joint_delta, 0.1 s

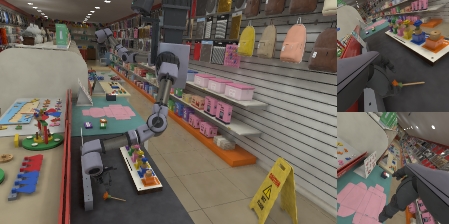R joints 78 47 50 158 94 -152, 540 -746 609, -6 -20 -98, 15 -97 19, 96, tips 15 -12 123, 26 105 124, 5 106 125, -16 106 122, -40 102 103. L joints 7 38 66 73 -96 -96, 315 468 74, -24 -2 -97, -11 99 1, 23, tips 15 -20 125, 23 -72 126, 5 -43 74, -11 -40 66, -27 -37 59. Torso joints 628. Base. Camera 197 1414 745, -14 -95 -28, -99 12 8

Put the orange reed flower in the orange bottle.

R501500499500500500500t500500500 L513488469484505480492t499493500i499507500m500500500r500500500l500500500 B500500500
